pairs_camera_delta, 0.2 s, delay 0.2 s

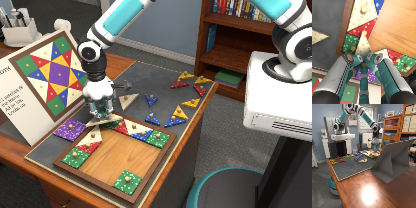R -188 30 915, 0 78 63, -86 32 -39, 8, tips 0 -11 146, 11 -3 146, 7 10 146, -7 10 146, -12 -4 146. Base. Camera 704, 1 -78 -63

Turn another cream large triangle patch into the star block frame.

position x=+5 y=+47 z=-57 rotation rx=-0.3 ry=+13.3 rz=+10.6 grip=-8 thumb thumb_x=+0 thumb_y=+13 thumb_z=-7 index index_x=-16 index_y=+5 index_z=-11 middle middle_x=-10 middle_y=-15 middle_z=-11 ring ring_x=+11 ring_y=-15 ring_z=-11 little little_x=+18 little_y=+6 little_z=-12 | base forward=+0 left=+0 turn_left=+0.0
